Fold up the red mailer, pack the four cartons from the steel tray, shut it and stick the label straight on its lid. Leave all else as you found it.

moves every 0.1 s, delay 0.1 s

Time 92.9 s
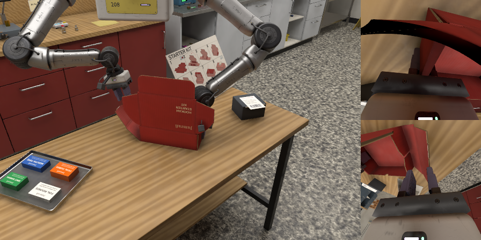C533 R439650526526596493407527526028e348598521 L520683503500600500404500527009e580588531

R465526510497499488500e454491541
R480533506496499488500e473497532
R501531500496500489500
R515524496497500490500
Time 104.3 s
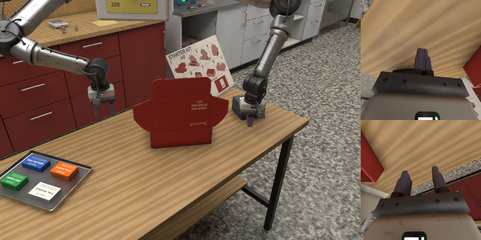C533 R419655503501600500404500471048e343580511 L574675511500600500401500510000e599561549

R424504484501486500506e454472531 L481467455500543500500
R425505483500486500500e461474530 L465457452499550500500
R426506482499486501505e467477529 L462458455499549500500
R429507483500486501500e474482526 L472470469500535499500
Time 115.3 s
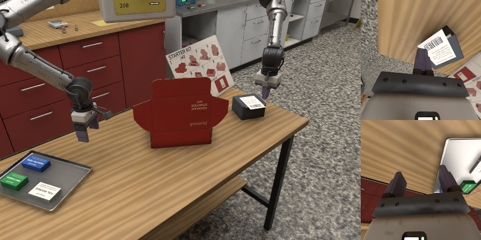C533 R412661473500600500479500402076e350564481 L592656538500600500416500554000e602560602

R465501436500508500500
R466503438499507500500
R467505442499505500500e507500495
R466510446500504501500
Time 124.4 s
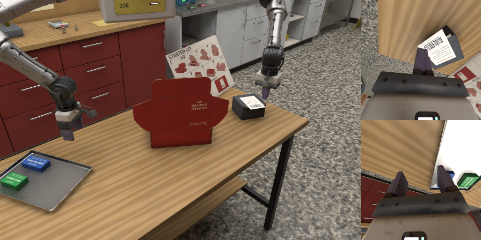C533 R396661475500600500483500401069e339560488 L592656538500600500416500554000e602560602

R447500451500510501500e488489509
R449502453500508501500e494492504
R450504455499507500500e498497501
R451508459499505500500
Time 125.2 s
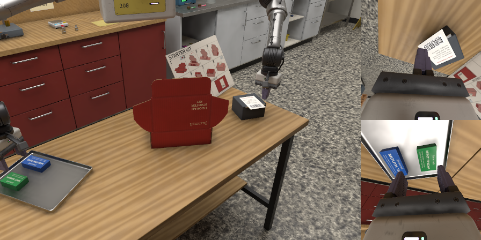C533 R356665441500600501466501406069e335559492 L592656538500600500416500554000e602560602

R494503496
R500501500
hold
R501503500
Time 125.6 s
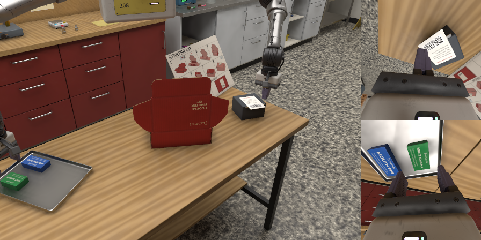C533 R354667438500600500465500406069e336561491 L592656538500600500416500554000e602560602

R505519498
R509535496
R510538497
R504531499e520523493
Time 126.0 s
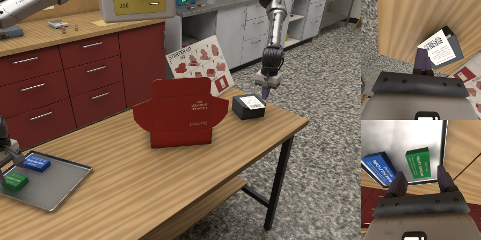C533 R356676437500600500465500406069e340566489 L592656538500600500416500554000e602560602

R499522499
R499515499
R500508500
hold
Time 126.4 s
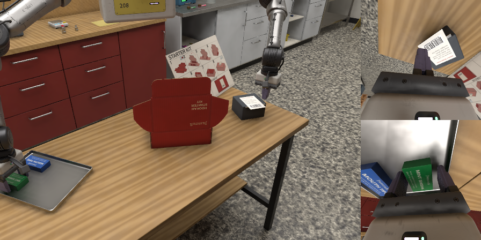C533 R356684437500600500465500406069e347574487 L592656538500600500416500554000e602560602

hold
R500500500500500500460
R500500500500500500460
R500500500500500500460
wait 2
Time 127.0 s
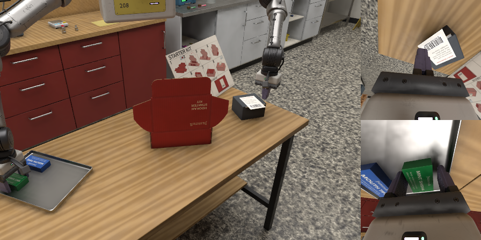C533 R356685437500600500465500406069e347575488 L592656538500600500416500554000e602560602

hold
hold
hold
R500500500500500500460
R500500500500500500460
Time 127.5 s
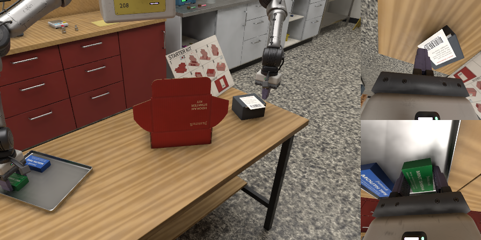C533 R356685437500600500465500406050e347575488 L592656538500600500416500554000e602560602

R500500500500500500490
R500500500500500500490
R500497500500500500490
R500483500
R500467500
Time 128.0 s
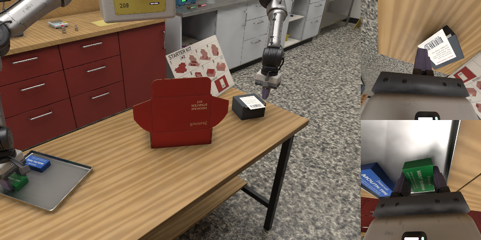C533 R356684437500600500465500406049e347574488 L592656538500600500416500554000e602560602

R499461499
R499465500
R500479500e491484502
hold
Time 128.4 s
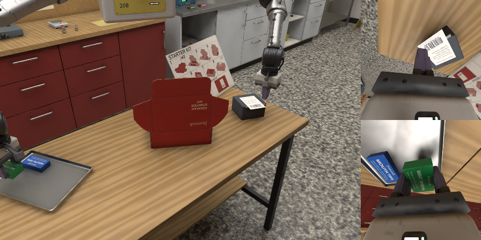C533 R356669437500600500465500406049e339564489 L592656538500600500416500554000e602560602

R501499500
hold
hold
R518486515
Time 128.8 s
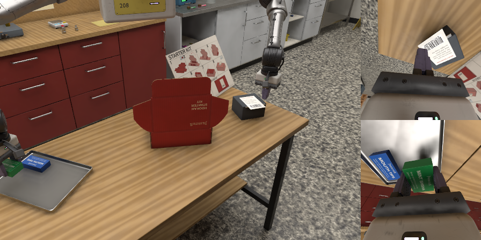C533 R356669437500600500465500406049e338562489 L592656538500600500416500554000e602560602

R538474531500499500500
R549474541500498500500
R551484545501498500500e494488503
R552491548501497499500e498496501
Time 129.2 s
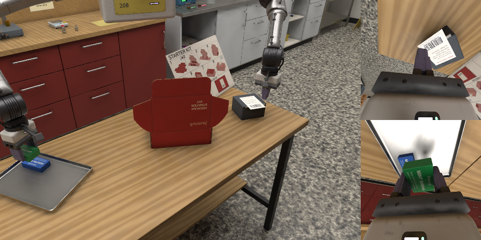C533 R371660450499600500467499406049e334556492 L592656538500600500416500554000e602560602

R552495550501495499500e501508501
R552499551501494500500e506513497
R553501551500494500500e516515489
R554503550500493500500
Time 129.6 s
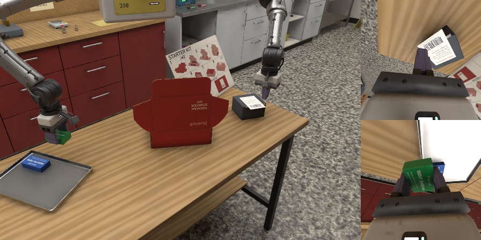C533 R392659470500600500473500404049e334558492 L592656538500600500416500554000e602560602

R554505550500492500500
R555505548500492500500
R557505545500493499500
R558505540501493499500e550529480
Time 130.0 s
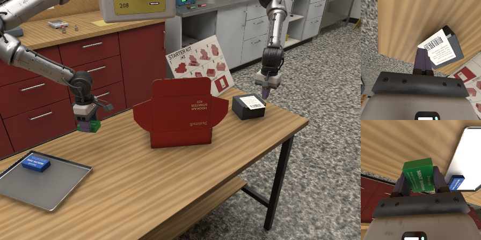C533 R415660490499600499483499401049e346566485 L592656538500600500416500554000e602560602

R559504537501492500500e557528481
R561502531500492500500e562526484
R564500526500493500500e565524488
R567500520500493500500e569520491
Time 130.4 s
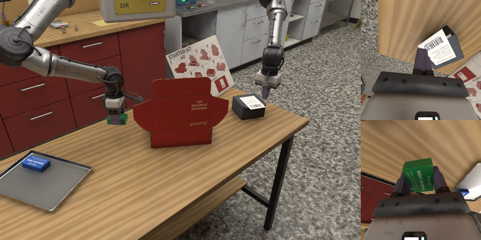C533 R439662504500600500494500400049e368578477 L592655538500600500416500554000e602560602

R570499514500492500500e571515494
R572498509500492500500e571511499
R573499506500493500500e569508503
R571500505500494499500e566506508
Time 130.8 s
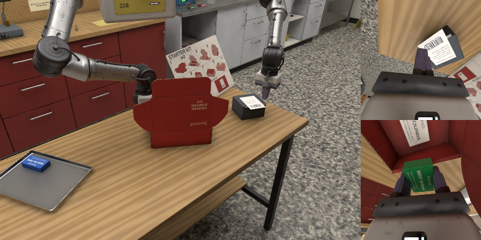C533 R468662509499600500505500400049e397585475 L592656538500600500416500554000e602560602

R569500505500494499500
R567500506500495499500
R563502507
R553510507500498500500
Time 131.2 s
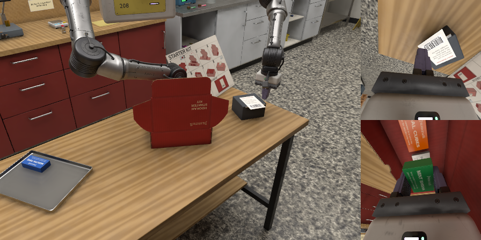C533 R497662511500600500512500401049e423587480 L592656538500600500416500554000e602560602

R539520506
R520531503e521513521
R504538500e508516517
R496532498e500514511
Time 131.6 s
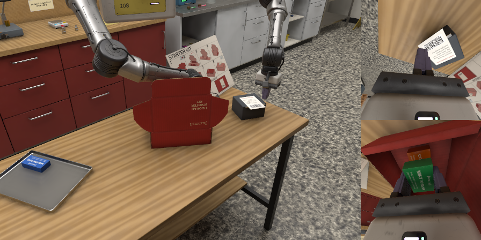C533 R511671513499600501513501401049e439592489 L592655538500600500416500554000e602560602

R496520499499500499517e499509507
R499508500
hold
hold
